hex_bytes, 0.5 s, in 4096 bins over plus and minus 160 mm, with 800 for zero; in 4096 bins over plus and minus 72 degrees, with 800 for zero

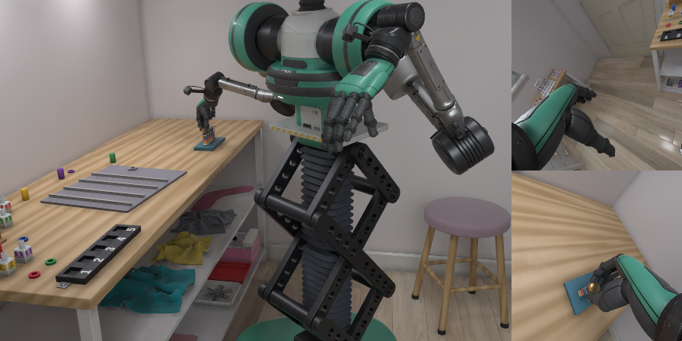R -220 490 2061, -1 100 0, -42 0 91, 17, tips 15 31 124, 23 62 125, 6 64 125, -10 41 57, -21 40 52. L 158 244 916, 0 100 0, 79 0 62, 96, tips 15 12 123, 21 -106 124, 4 -106 125, -13 -107 122, -28 -104 102. Base. Camera 576, -1 31 95, 100 4 0

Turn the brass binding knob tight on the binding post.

7FD8037F37F87FD514C077EC76982380885E8108028698158047F480A7FC7F480A800800800800800800000800800800800800800800800800800800800800800800800800800
